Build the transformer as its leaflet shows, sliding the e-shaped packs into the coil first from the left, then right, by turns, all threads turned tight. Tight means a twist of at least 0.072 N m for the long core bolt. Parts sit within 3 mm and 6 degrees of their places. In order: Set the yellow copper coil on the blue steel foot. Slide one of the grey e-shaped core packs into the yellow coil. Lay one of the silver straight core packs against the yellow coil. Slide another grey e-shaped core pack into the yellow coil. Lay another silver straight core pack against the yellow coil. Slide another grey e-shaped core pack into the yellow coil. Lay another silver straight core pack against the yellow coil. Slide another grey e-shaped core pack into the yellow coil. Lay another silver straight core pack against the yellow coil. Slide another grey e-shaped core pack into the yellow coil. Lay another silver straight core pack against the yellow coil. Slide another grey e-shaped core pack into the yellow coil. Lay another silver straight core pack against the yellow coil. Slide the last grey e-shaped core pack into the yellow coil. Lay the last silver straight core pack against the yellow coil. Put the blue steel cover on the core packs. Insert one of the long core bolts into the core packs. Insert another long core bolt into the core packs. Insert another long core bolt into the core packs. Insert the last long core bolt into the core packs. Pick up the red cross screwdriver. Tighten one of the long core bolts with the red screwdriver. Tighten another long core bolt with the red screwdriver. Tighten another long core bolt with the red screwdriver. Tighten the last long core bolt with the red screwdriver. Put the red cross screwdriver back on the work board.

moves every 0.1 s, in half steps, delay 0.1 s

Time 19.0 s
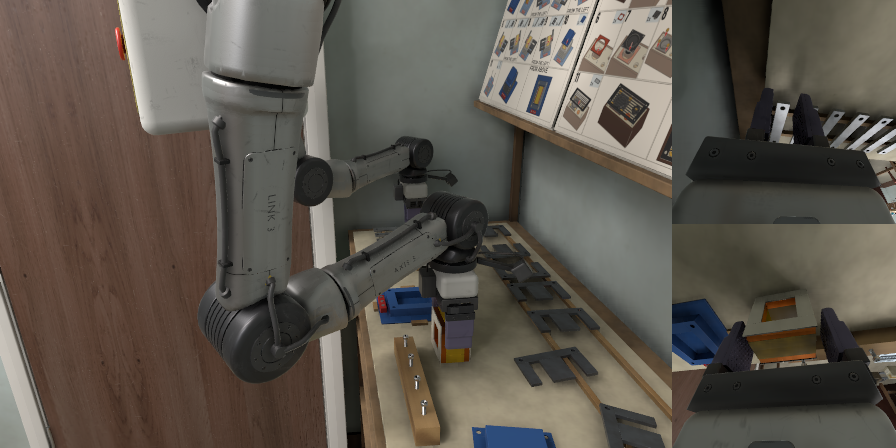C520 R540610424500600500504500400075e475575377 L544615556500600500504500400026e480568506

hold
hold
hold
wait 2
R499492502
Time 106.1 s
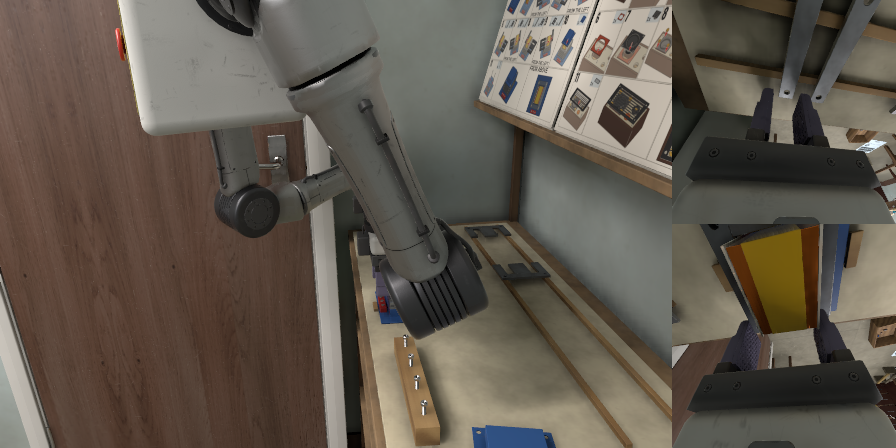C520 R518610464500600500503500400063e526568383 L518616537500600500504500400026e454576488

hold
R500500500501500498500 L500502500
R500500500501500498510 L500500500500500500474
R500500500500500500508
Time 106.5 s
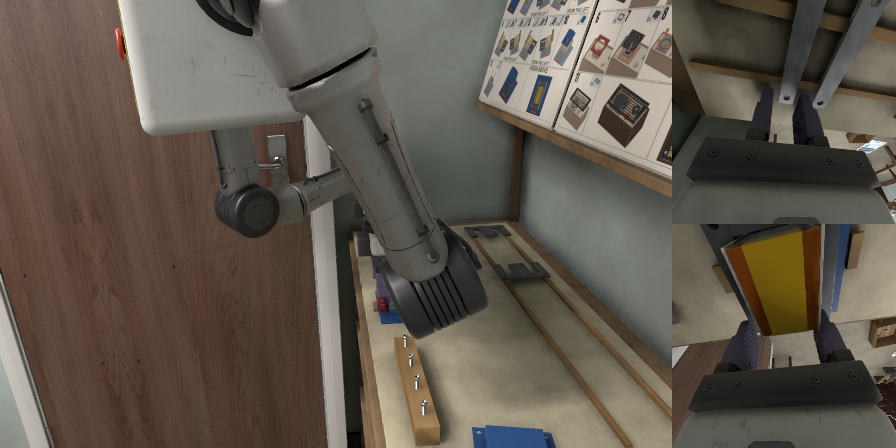C520 R518610464500600500503500400063e526568383 L518618538500600500504500400026e454576488

hold
hold
hold
hold
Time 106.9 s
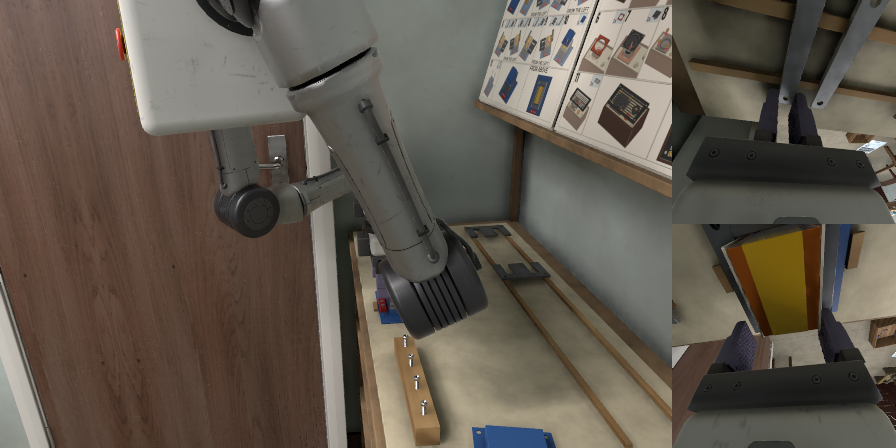C520 R518610464500600500503500400071e526568383 L518618538500600500504500400015e454576488

hold
R498492499
R496478499
R497452501 L501494498
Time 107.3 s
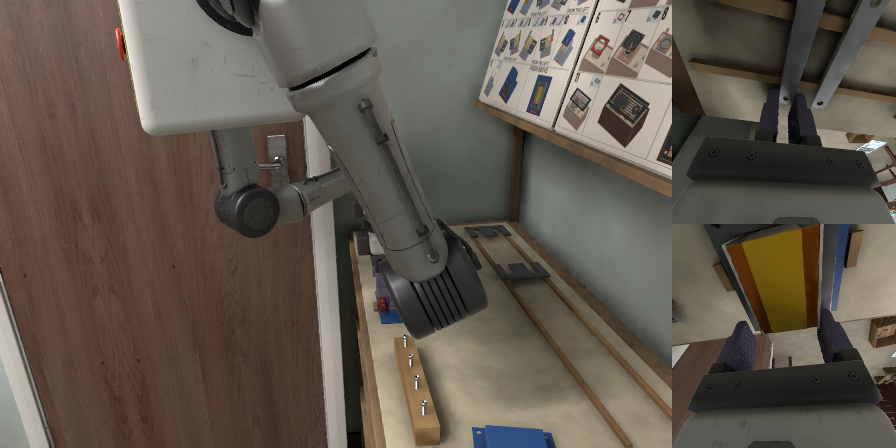C520 R518608464500600500503500400071e526568383 L518618538500600500504500400015e454576488

R502436505 L501488496
R502454505 L503488499e484498520
R501484503 Le466494547
Le455490567
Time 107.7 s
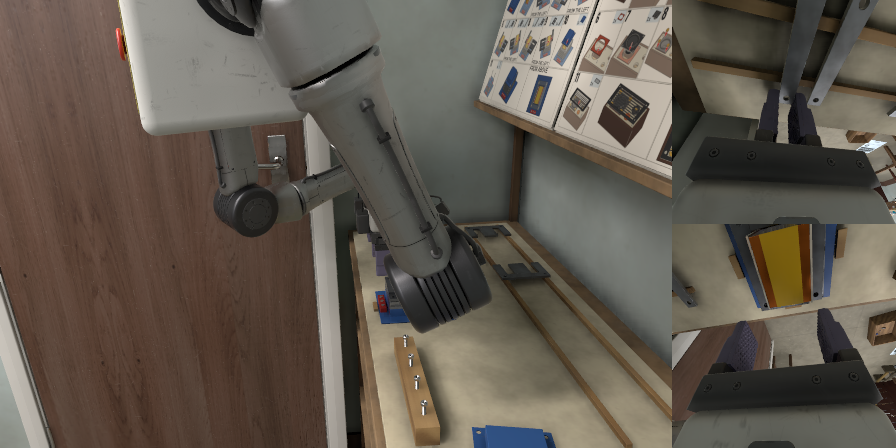C520 R518599464500600500503500400071e527567385 L519616537500600500504500400015e451576492

Le456486571
L500500500e459482573
Le464478572
Le469474574
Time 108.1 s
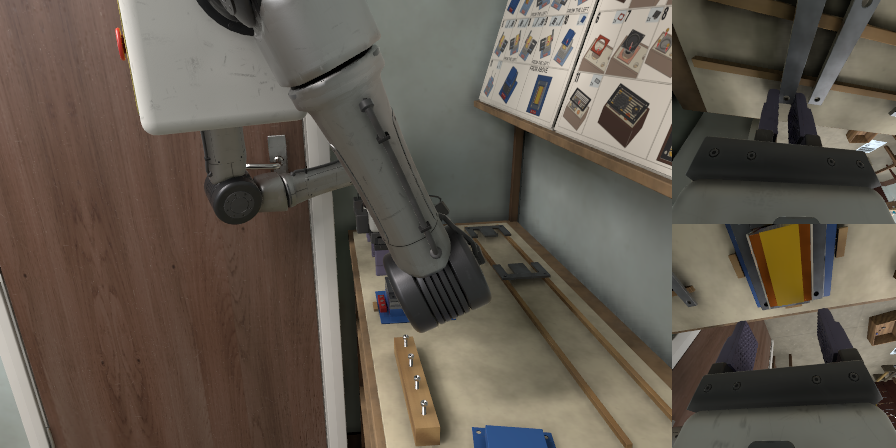C520 R518599465500600500503500400071e527567385 L518616537499600500504500400015e442572507

Le474470574
Le478466575
Le483462577
Le488456581
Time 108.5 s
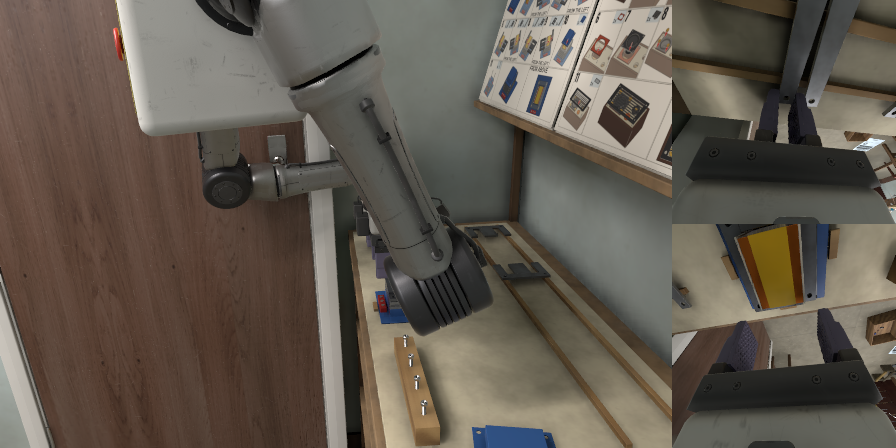C520 R518600460500600499502499400071e527568384 L518618531500600498503498400015e438567520

R497496533 L499494534502500501500e504504489
hold
hold
hold
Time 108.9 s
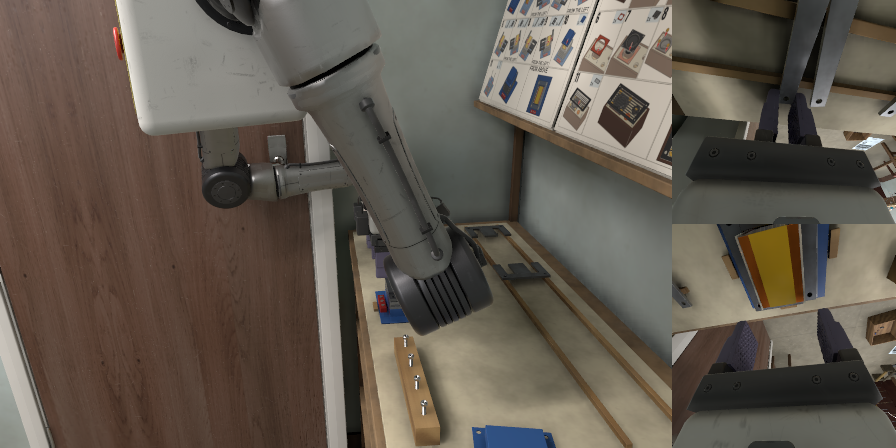C520 R518600463500600499503499400071e527567385 L518618532499600498503498400015e438568518

hold
L500494517502500501500e503504492
Le503506484
Le505508480
hold
